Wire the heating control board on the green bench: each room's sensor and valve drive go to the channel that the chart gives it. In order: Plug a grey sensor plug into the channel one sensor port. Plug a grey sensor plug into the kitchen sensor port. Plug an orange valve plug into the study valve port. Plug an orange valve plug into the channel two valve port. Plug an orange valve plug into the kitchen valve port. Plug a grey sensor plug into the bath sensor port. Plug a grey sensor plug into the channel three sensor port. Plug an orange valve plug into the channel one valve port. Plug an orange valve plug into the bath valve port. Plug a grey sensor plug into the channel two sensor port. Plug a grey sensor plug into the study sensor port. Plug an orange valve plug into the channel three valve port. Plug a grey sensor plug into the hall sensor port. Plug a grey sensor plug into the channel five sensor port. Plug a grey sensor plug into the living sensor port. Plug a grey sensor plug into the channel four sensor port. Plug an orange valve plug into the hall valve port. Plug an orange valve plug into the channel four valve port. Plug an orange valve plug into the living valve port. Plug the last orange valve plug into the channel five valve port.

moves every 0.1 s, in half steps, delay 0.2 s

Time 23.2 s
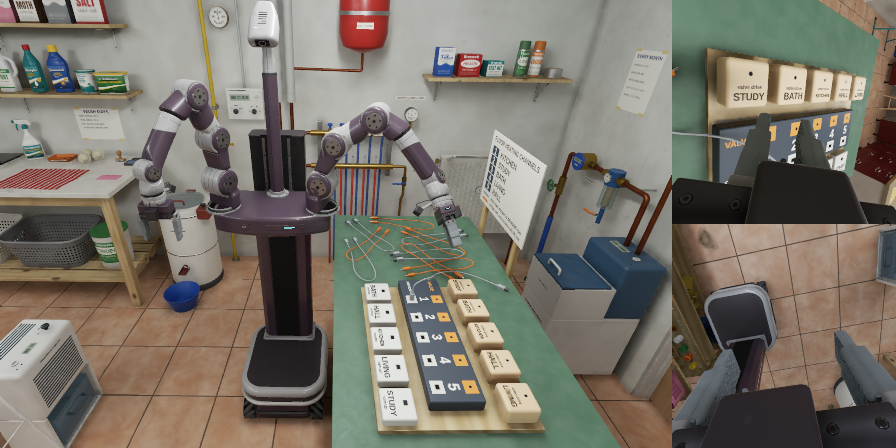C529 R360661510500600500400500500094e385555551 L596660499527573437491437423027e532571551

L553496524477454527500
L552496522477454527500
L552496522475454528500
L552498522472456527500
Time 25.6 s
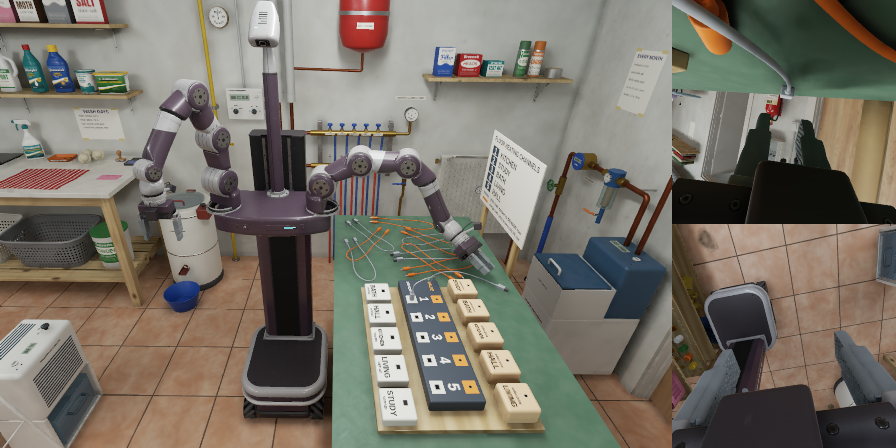C529 R361661510500600500400500500094e385555551 L636695514561548437572501569027e561611557

L500500500
L513506487502498499500
L525510472
L529512467500496500500
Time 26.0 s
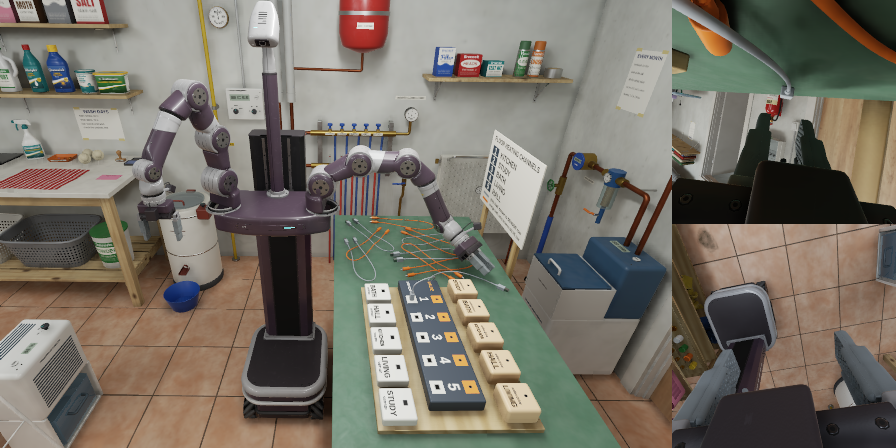C529 R360661510500600500400500500094e385555551 L636696514561548437572500569027e561611557

L527512471
L519512478
L512514485502498499500
L509514492
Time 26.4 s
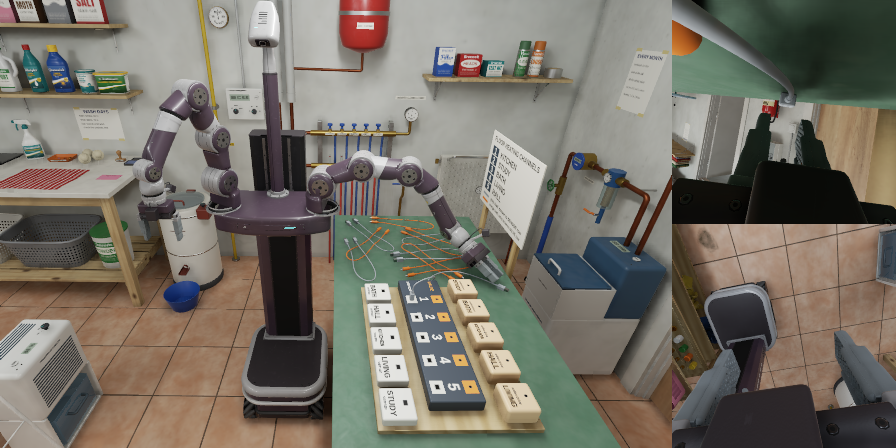C529 R360661510500600500400500500094e385555551 L642699508562548438571500571027e563617552

L506514494
L502512496
L499510498500500500493
L500502500
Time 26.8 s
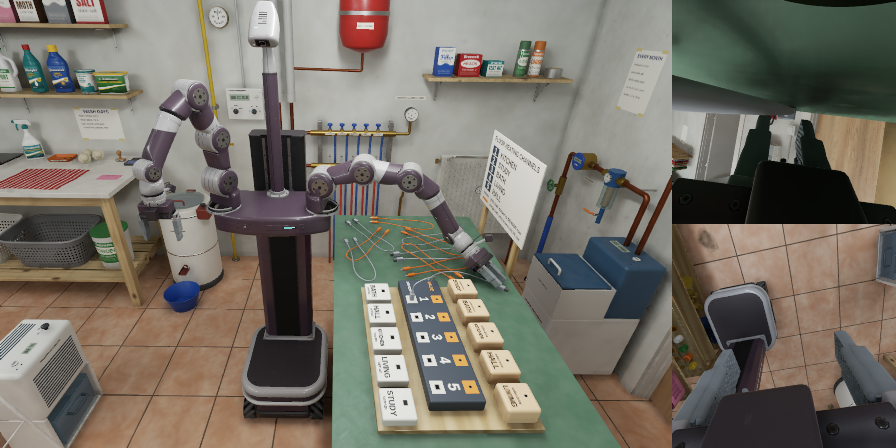C529 R360661510500600500400500500094e385555551 L644702506562549439570500571027e564622551

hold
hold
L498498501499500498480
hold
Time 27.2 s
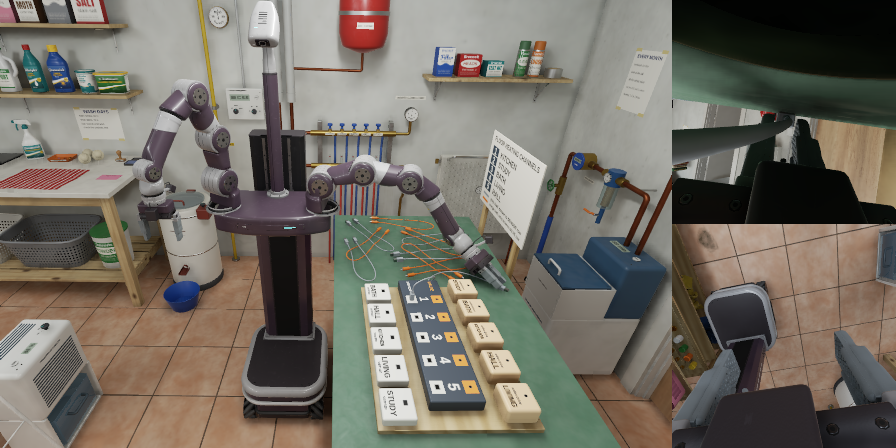C529 R360661510500600500400500500094e385555551 L645704506562549439570500571020e564623550

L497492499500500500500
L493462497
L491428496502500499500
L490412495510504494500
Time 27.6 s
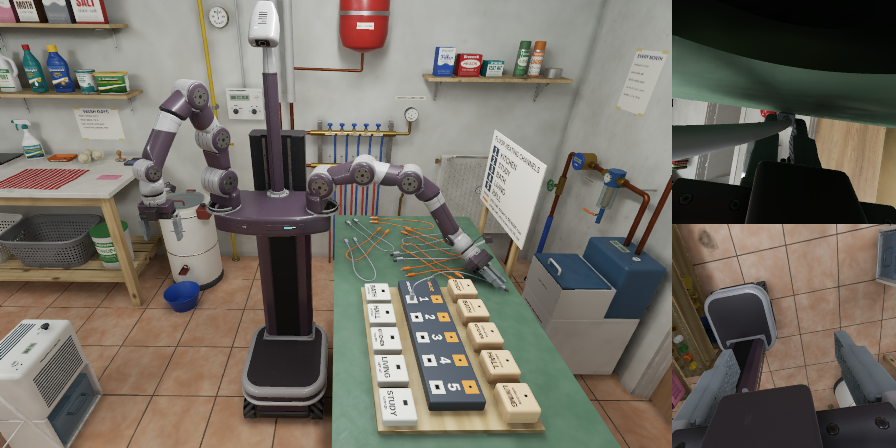C529 R360661510500600500400500500094e385555551 L644703506562549439570500571015e564623550

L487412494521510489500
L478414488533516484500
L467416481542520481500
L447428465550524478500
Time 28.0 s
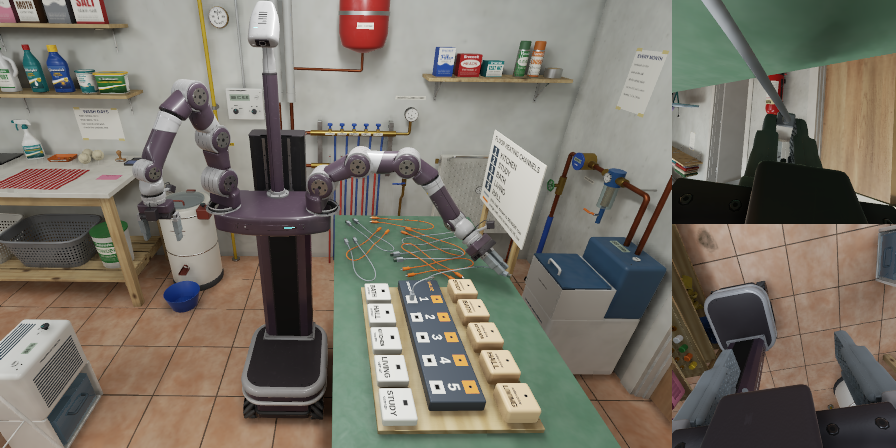C529 R360661510500600500400500500094e385555551 L642685504563551441573488568016e560608550

Re500502500 L428446453552526477500e443424462
L415470444551526480500e442442456
L413490444549526481500
L432498455539522487500
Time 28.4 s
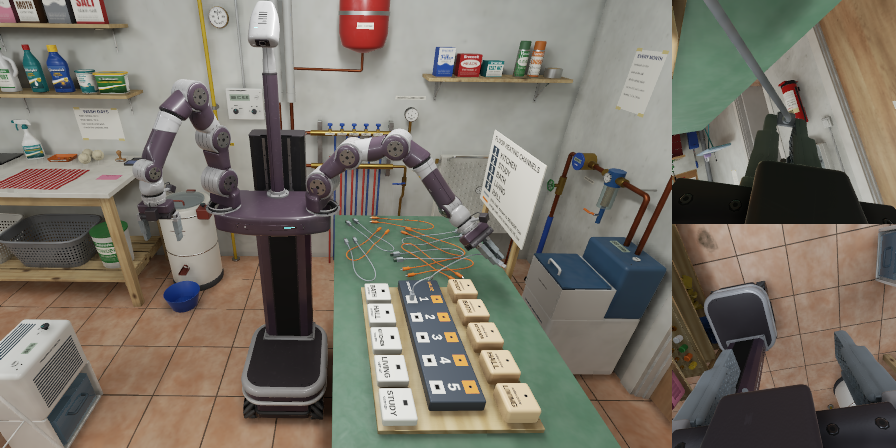C529 R360661510500600500400500500094e385555551 L630672497563559450578455544015e549591544

L452498469526516493500
L463500478520514494500
Re500498500 L467500481517512494500e464512495
Re500496500 L466500479518512495500e448536504
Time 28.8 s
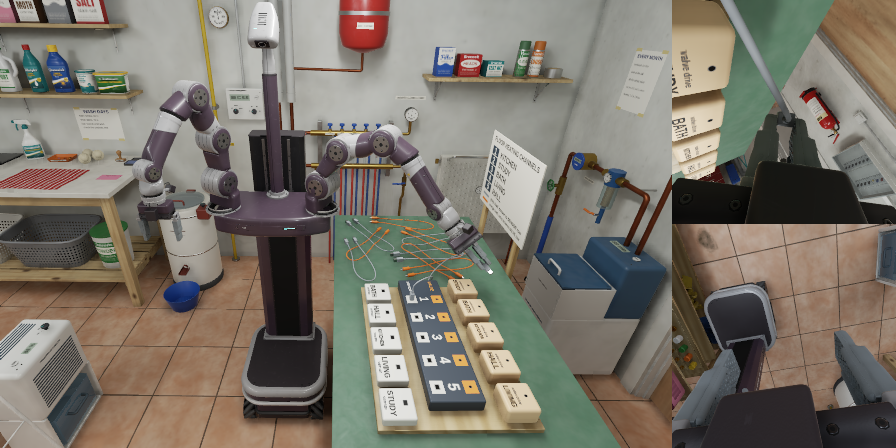C529 R360661510500600500400500500094e385556552 L618672488562566457577440520015e539586538

R497500502e499496498 L459498476520514494500e432560512
Re498496497 L449498471526516493500e431562510
Re498496497 L439502467529520494500e445542499
Re500498496 L437502464532522491500e458520489
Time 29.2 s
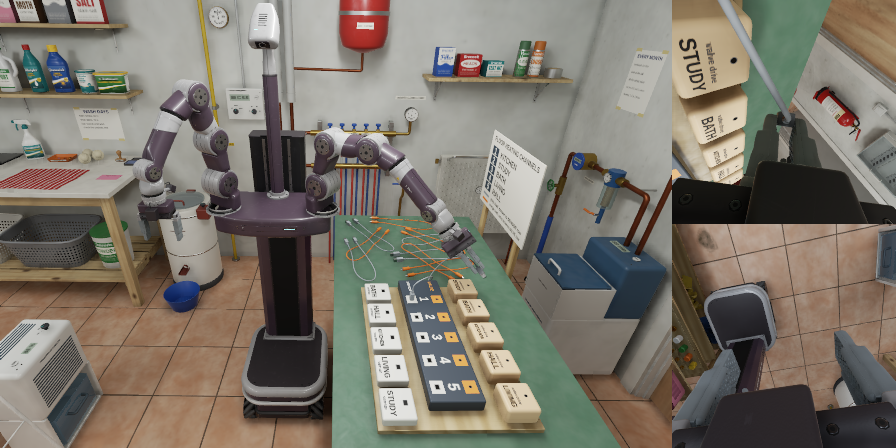C529 R360661510500600500400500500094e385556552 L610672483561569461576435503015e529593538

L426504454540528492500
L415504444546532490500
L409502442547536492500
L409504442548538493500
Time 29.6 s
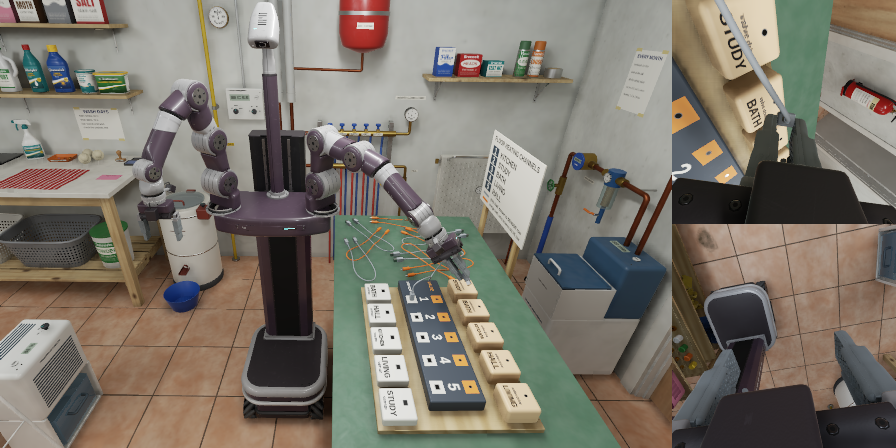C529 R360661510500600500400500500094e385555551 L596673475560574469568433472015e518599537

L409504442549538495500
L407504443548538498500e476498447
L407502443548540501500e474504448
Re501502502 L407502443546542502500e475504442
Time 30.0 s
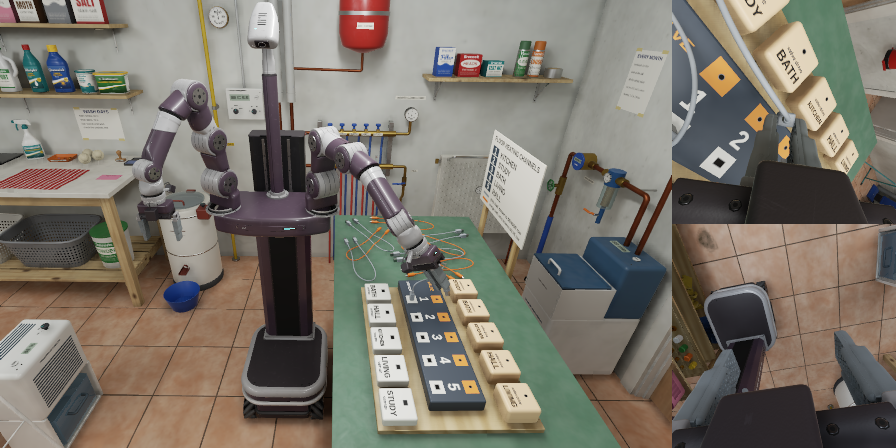C529 R360661510500600500400500500094e385555551 L579673464558579479554443438015e512597528

L407504443544542503500
L410506443544540506500
L415510447542538507500
L424518454536536505500
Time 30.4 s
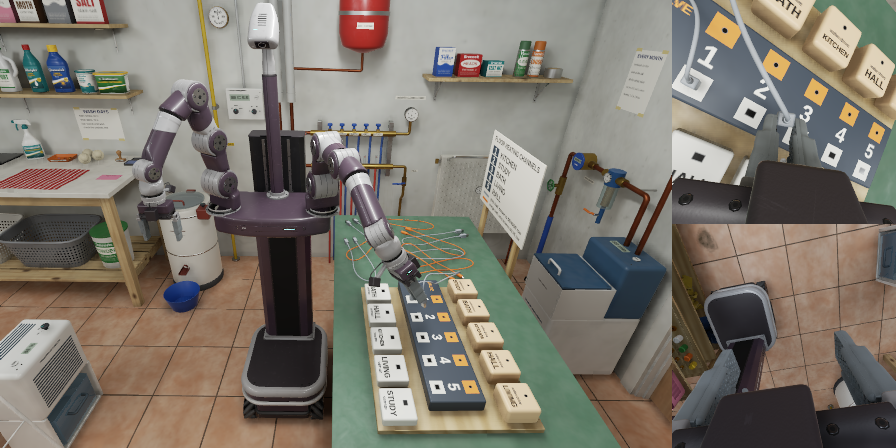C529 R360662510500600500400500500094e385556552 L559674452554584490531470410015e506598516

L438528461527530505500
L451538472518520505500
L466552479509510504500
L477554486
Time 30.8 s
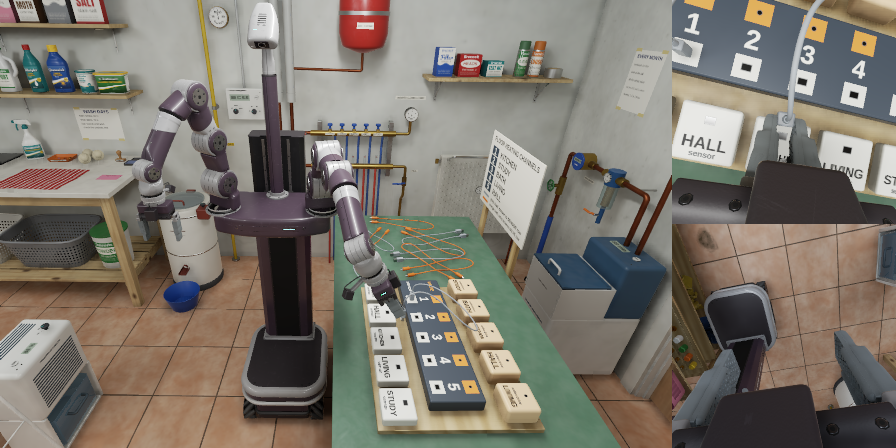C529 R360661510500600500400500500094e385555552 L542678440550587501505498400015e501603504

L490534495
hold
hold
hold
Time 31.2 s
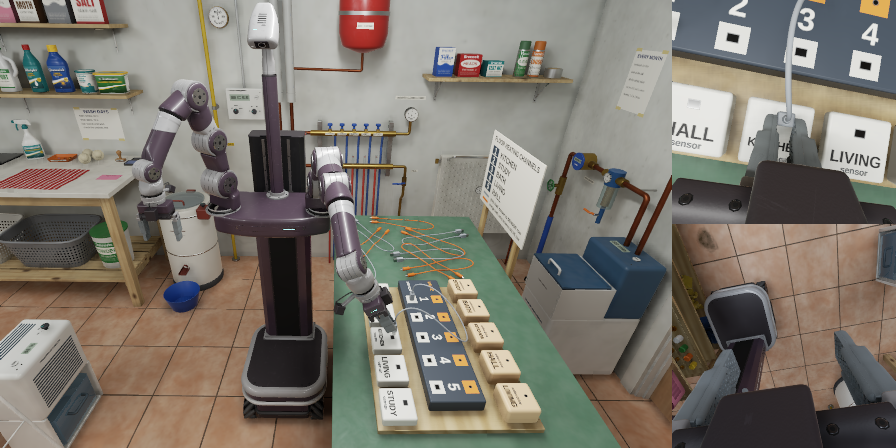C529 R360661510500600500400500500094e385555552 L538687438549587502502501400015e499610500

hold
hold
L501500502
hold
hold
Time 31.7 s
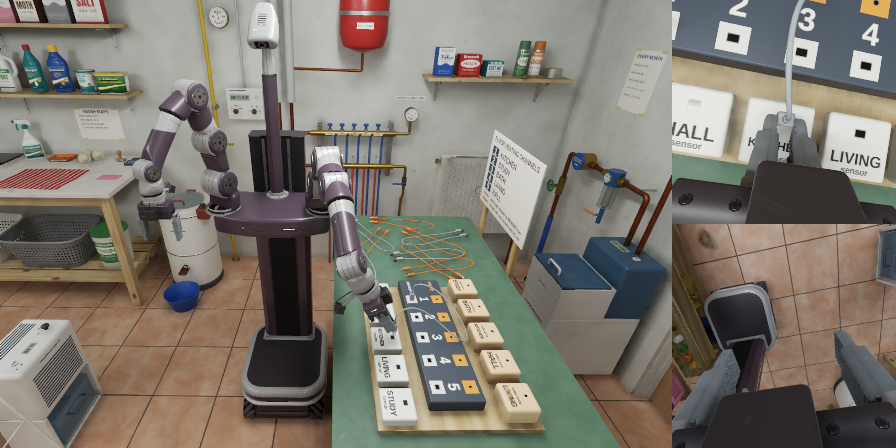C529 R360661510500600500400500500094e385555552 L538687438549587502502501400015e499610500

hold
L500500504
L500506504498502501500
L499508506
L499508506498502501500
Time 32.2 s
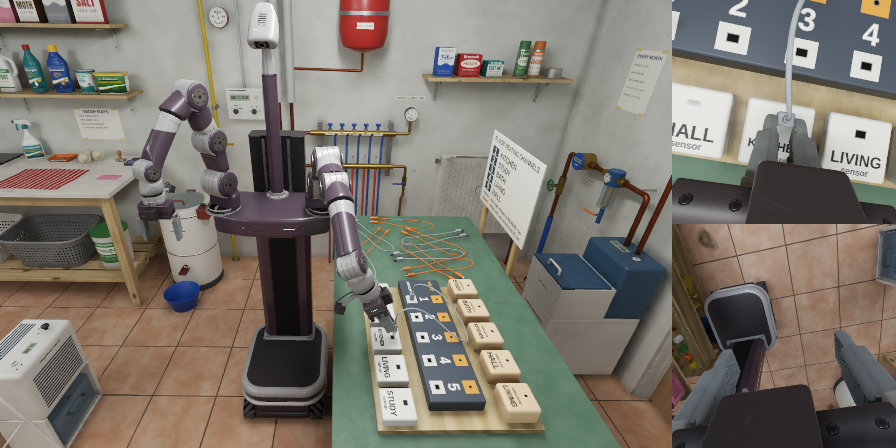C529 R360661510500600500400500500094e385555552 L538688438549587502502501400015e499610500

L498508504
L499506503
L499506503
L501508502
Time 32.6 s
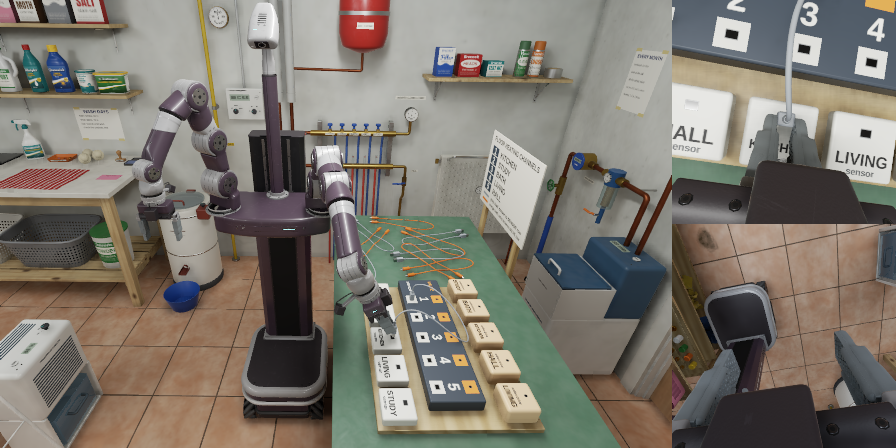C529 R360661510500600500400500500094e385555552 L538690439548588500501500400015e499610500

L501510502
L499510503
L499514503
L499516503
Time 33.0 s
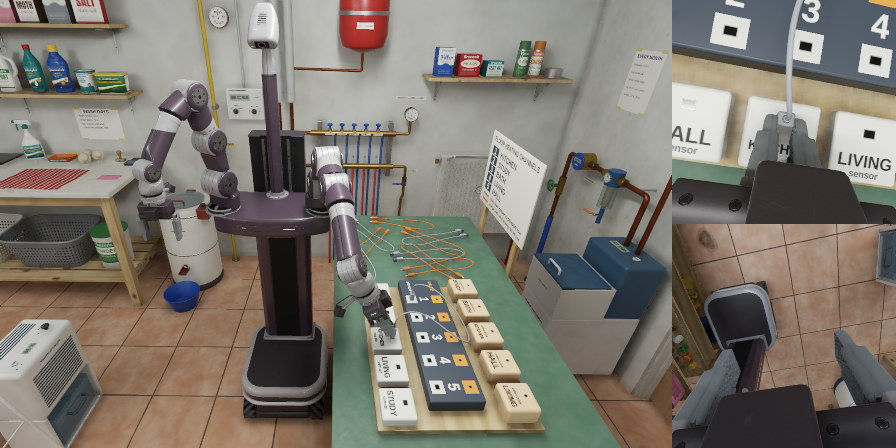C529 R360661510500600500400500500094e385555552 L538691439548588500501500400015e499611500

L499514503
L500516504
L500518504
L500520504
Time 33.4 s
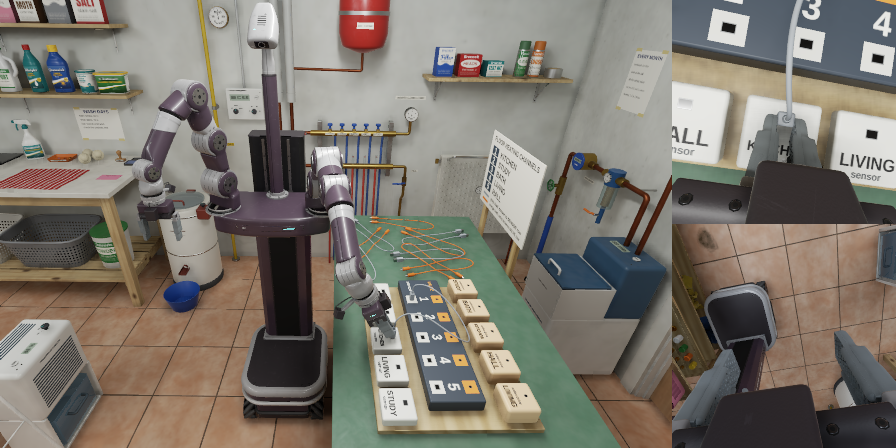C529 R360661510500600500400500500094e385555552 L538693439549587500501499400015e499612500

L500522504
L500520504
hold
hold
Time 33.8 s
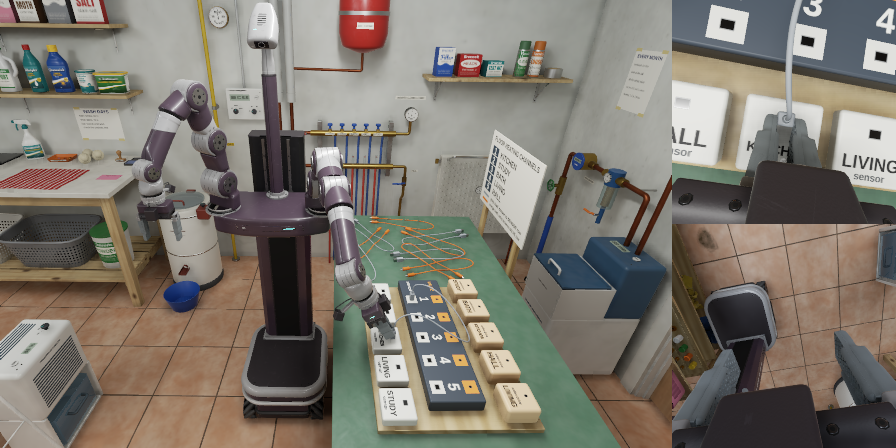C529 R360662510500600500400500500094e385555552 L538694439549587500501499400015e499613499

hold
L500510504
L500502504500500504512
L502500503
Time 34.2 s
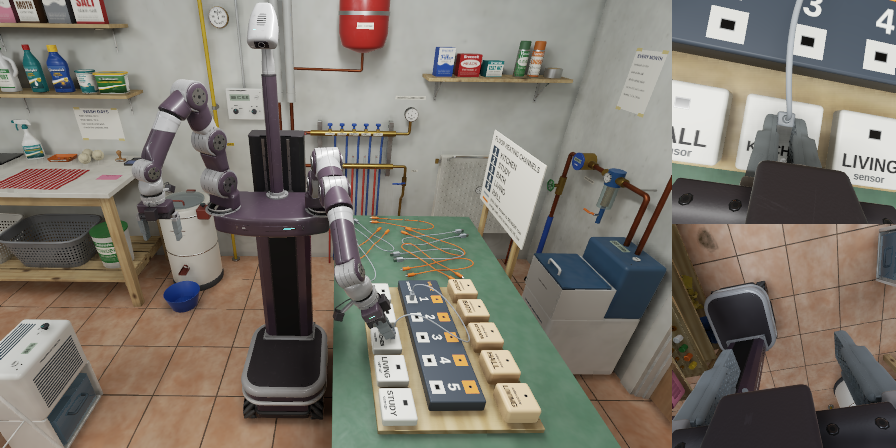C529 R360662510500600500400500500094e385555552 L538694439550587500501499400015e499613499

hold
hold
L496492505
L485472502494500499500
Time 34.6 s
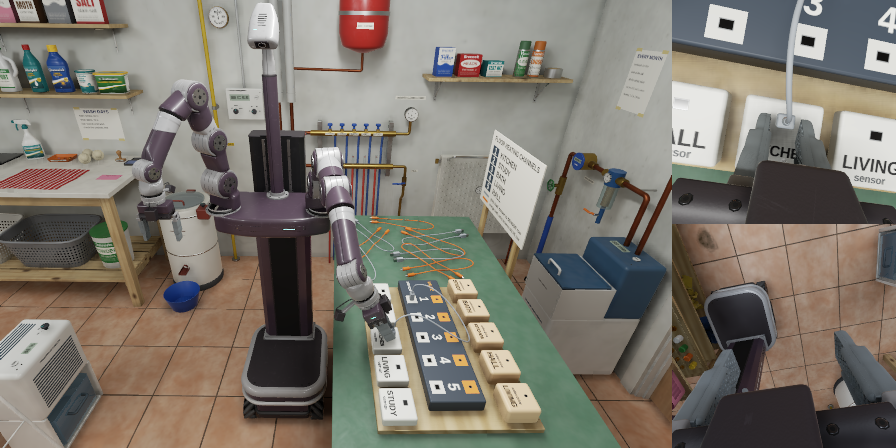C529 R360661510500600500400500500094e385556552 L538695439548588500501499400027e499613500

L475446502488500496500
L476412503481502493500
L485386507475504490500
L511380521475512487500e490420577
